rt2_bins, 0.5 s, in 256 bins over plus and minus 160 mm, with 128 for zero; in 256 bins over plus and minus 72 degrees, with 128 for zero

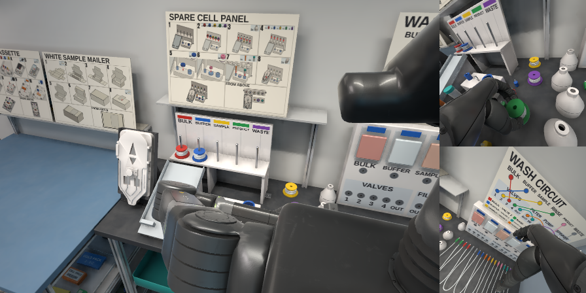R 450 -229 1344, -1 0 -100, 100 0 -1, 96, tips 15 -12 123, 21 106 124, 4 106 125, -13 107 122, -28 104 102. L 413 128 887, 30 -19 -93, -73 -68 -10, 36, tips 15 -18 125, 24 -69 125, 6 -69 125, -10 -40 62, -21 -39 55. Base. Camera -209 125 1567, 80 28 -53, 32 -95 -2

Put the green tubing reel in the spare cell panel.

0 128 128 128 128 128 128 0 128 128 128 128 128 128 128 128 128 128 128 128 128 128 128 168 180 188 129 129 133 198 128 128 128 128 128 128 128 128 128 128 128 125 128 128 127 128 128 128
